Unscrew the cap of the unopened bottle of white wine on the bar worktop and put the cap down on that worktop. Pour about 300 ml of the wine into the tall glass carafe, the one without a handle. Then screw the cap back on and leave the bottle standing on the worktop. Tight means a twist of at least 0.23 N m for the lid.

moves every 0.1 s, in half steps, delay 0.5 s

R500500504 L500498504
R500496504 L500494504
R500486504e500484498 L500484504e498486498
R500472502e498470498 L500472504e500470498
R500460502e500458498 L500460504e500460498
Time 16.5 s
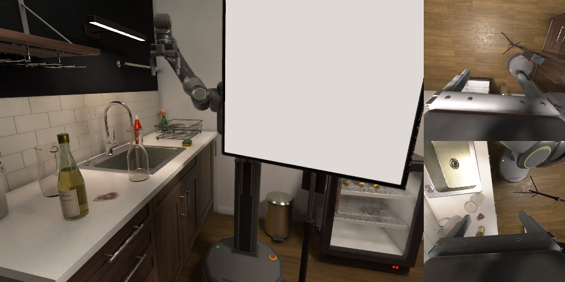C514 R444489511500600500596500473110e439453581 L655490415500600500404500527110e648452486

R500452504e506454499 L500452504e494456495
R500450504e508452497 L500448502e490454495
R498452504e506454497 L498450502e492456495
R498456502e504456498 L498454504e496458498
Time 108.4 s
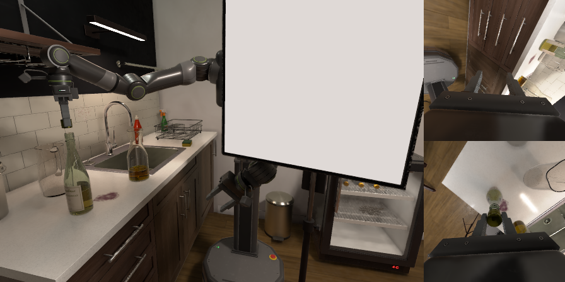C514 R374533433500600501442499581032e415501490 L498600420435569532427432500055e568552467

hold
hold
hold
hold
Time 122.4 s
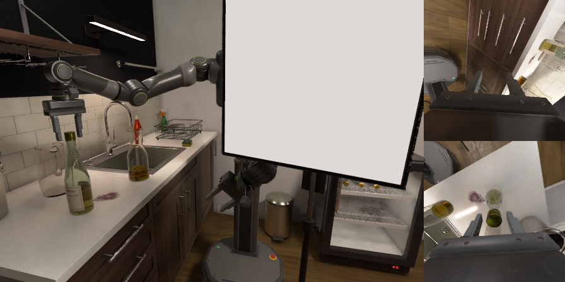C514 R375545433500600500445500416055e416508492 L498600420435569532427432500055e568552467

R504488502
R504478502500498500506
R502466502502494500500
R500460500506490501511
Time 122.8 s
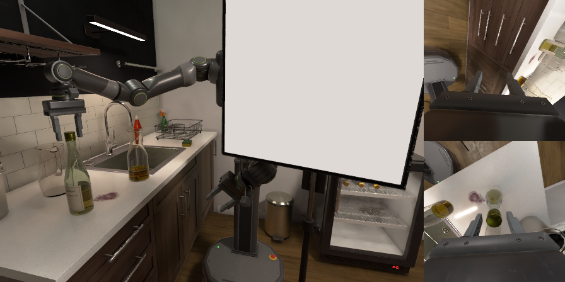C514 R375545433500600500445500416055e416508492 L498600420435569532427432500055e568552467

R498462496510480503500
R501470494514472505514
R504478498518470506500
R508484503520468504503
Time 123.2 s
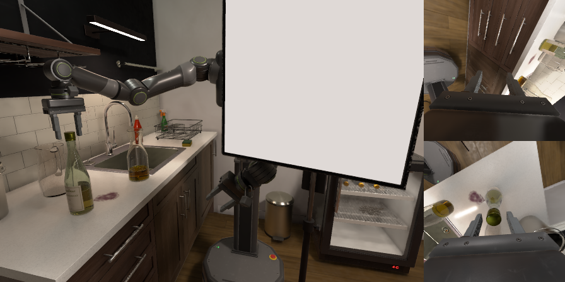C514 R374542433500600500446500416055e416505491 L498600420435569532427432500055e568552467

R512490505520468504500
R513492507520468504504
R513494507522468504500
R515494507522468504503
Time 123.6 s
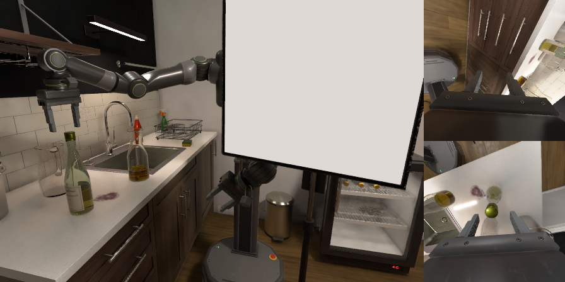C514 R373535431497600508461507408070e419496484 L498600420435569532427432500055e568552467

R517496508522468504500
R515498509520470504503
R515498509520470502500
R515500509522470502503
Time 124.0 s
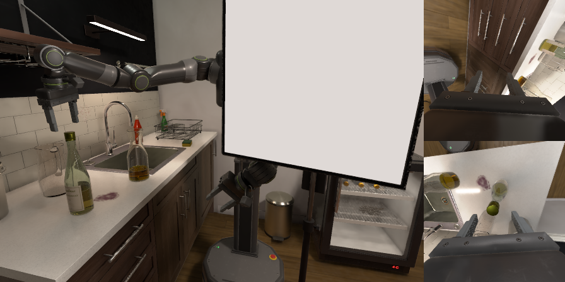C514 R374533431491597522484521404077e424491477 L498600420435569532427432500055e568552467

R515500509522470502500
R515502507524470502503
R515502507524470502500
R515500507522470502503
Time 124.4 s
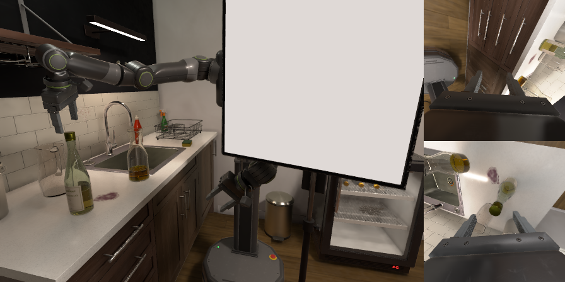C514 R376533431482592534506536407083e428491473 L498600420435569532427432500055e568552467

R513504509522470502500
R511504507524470500503
R512506505524470500500
R514504503524472502503
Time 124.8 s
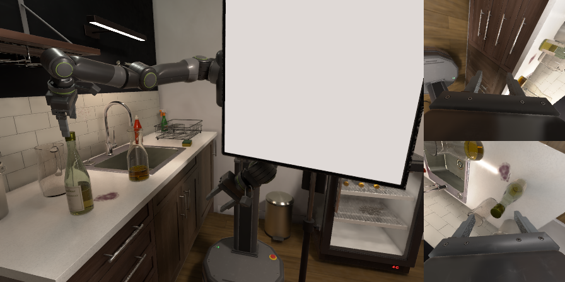C514 R377534431471585545526552419089e433491470 L498600420435569532427432500055e568552467

R514506503524472502500
R512506503524472500500
R510508503526472500500
R510508503524474500500
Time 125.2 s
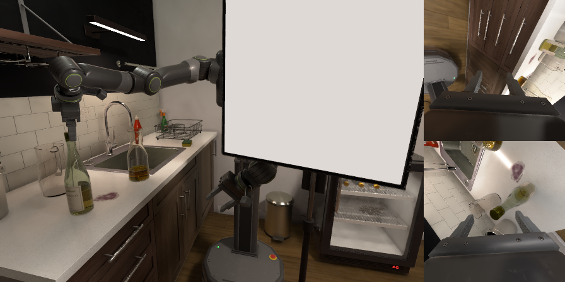C514 R379535431461577551541564435095e436495469 L498600420435569532427432500055e568552467

R510504505514484501500
R507498509504494500503
hold
hold
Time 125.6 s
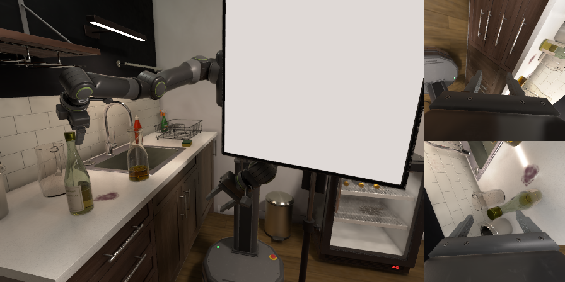C514 R380537430448566555554575461098e441501467 L498600420435569532427432500055e568552467

hold
hold
hold
hold
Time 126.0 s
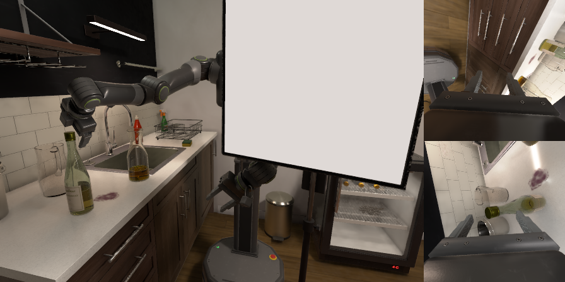C514 R381539429442561555557578474098e442505467 L498600420435569532427432500055e568552467

hold
hold
hold
hold
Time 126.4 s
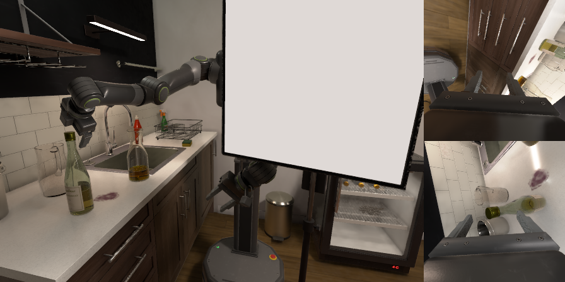C514 R381539429442561555557578473101e442505467 L498600420435569532427432500055e568552467

hold
R508502505510488501503
R510508501522476502505
R512512499526472500500
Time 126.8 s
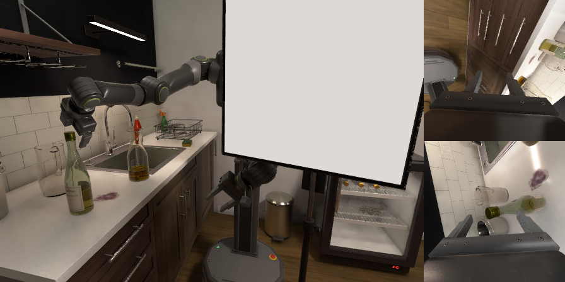C514 R381539429443561555557578473101e442505467 L498600420435569532427432500055e568552467

R510512499526472500508
R508514501526472500500
R510516501526472500500
R510518501526472500500
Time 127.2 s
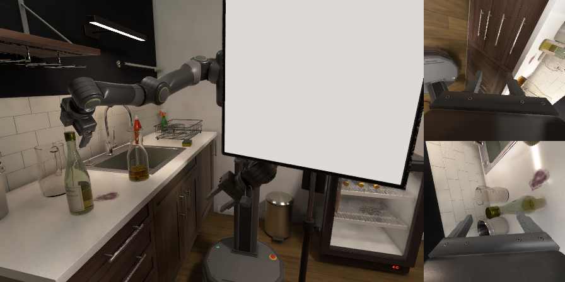C514 R381540429439558554558579481101e444508468 L498600420435569532427432500055e568552467

R508520503528474500500
R510522503528474500500
R510524503526474500500
R510526505526474500500
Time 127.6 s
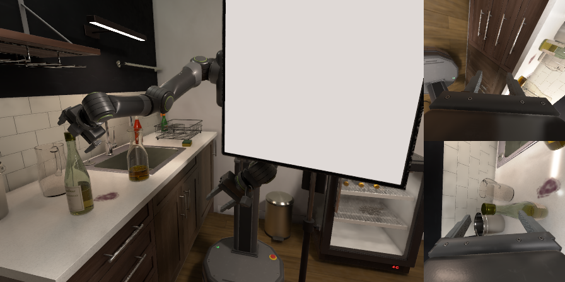C514 R382543428428547551559580510109e447517470 L498600420435569532427432500055e568552467

R509526507528474500500
R509530509528474498500
R509532507528474498500
R509532509526474500500
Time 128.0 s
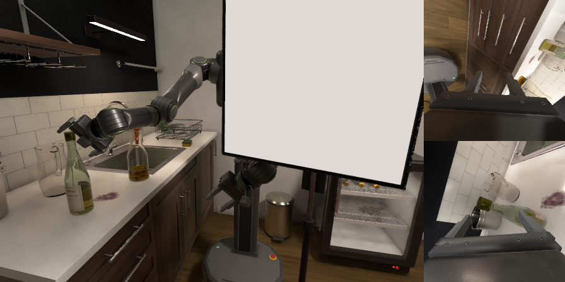C514 R383549427418537544554575538109e451527475 L498600420435569532427432500055e568552467

R511532509526474500500
R511534511528474500500
R511534511528476500500
R511534513528476500500
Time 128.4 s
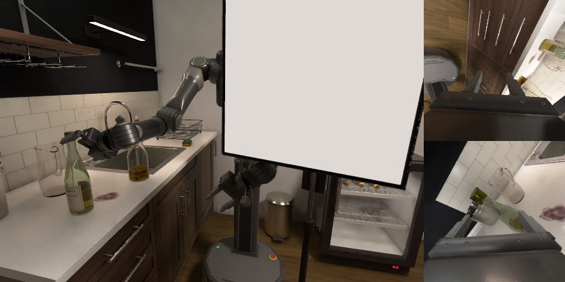C514 R385556428411530534545564563109e454537482 L498600420435569532427432500055e568552467

R511536511528474500500
R509538513528474500500
R507538513528474498500
R507538515528476500500
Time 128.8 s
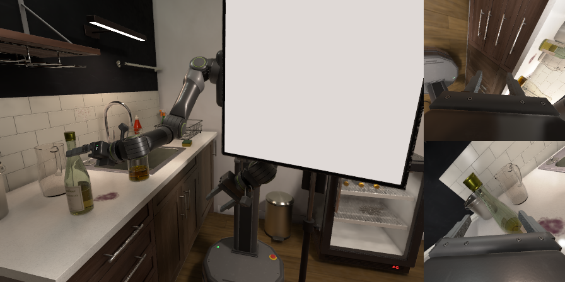C514 R386564429405524521530548582109e457547490 L498600420435569532427431500055e568552467

R505540514528476500500
R499540514526476500500
R495538512524478500500
R493530509518482500500
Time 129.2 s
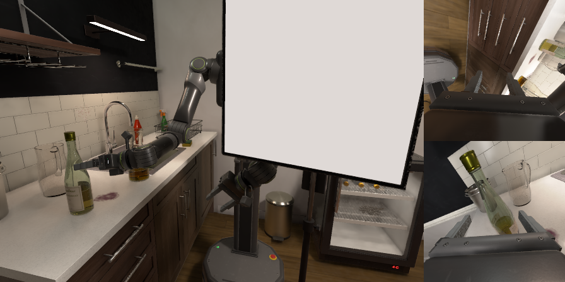C514 R388571431403521509515531594109e459553498 L498600420435569532427431500055e568552467

R493518507512488499500
R498506504
hold
hold
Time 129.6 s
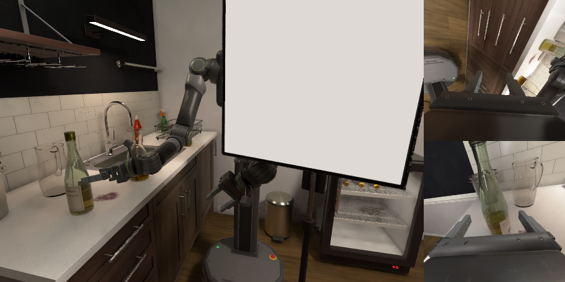C514 R388581434402521494495508600109e461559509 L498600420435569532427431500055e568552467

hold
hold
hold
hold
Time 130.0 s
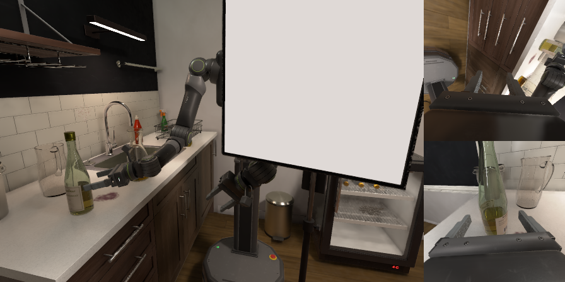C514 R386585435403522488488500599109e460560511 L498600420435569532427432500055e568552467

R500498502
hold
hold
hold
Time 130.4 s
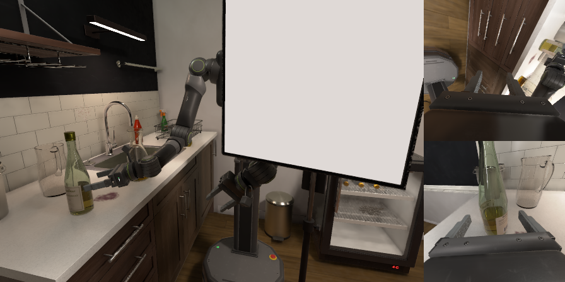C514 R386585435403522488488500599109e460560511 L498600420435569532427432500055e568552467

hold
hold
hold
hold
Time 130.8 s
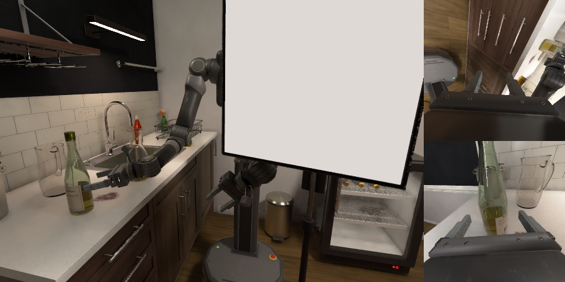C514 R386586435403522488488500599109e460560511 L498600420435569532427432500055e568552467

hold
hold
hold
hold
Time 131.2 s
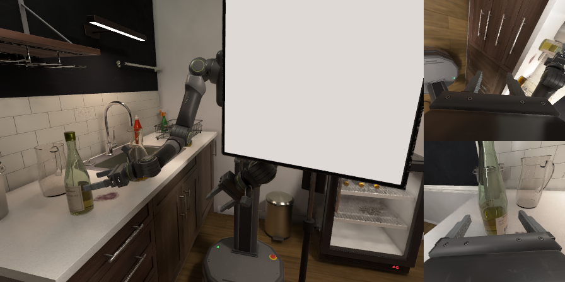C514 R386585435403522488488501599109e460560511 L498600420435569532427432500055e568552467

hold
hold
hold
hold
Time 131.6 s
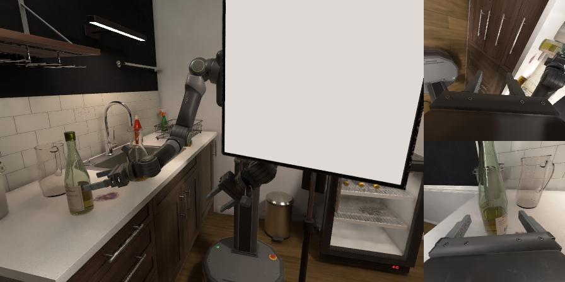C514 R386585435403522488488501599109e460560511 L498600420435569532427432500055e568552467

hold
hold
hold
hold
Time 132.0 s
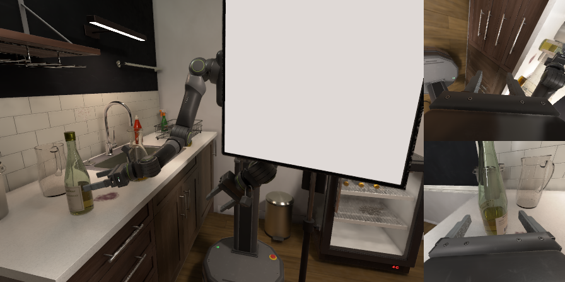C514 R386586435403522488488501599109e460560511 L498600420435569532427432500055e568552467

hold
hold
hold
hold
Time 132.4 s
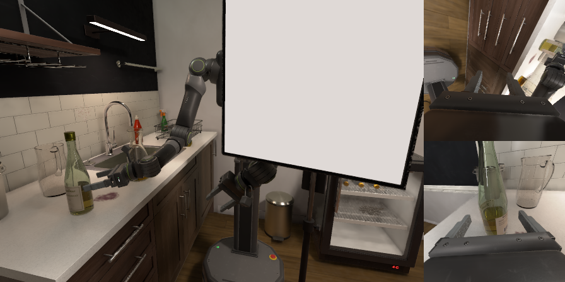C514 R386586435403522488488501599109e460560511 L498600420435569532427432500055e568552467

hold
hold
hold
hold
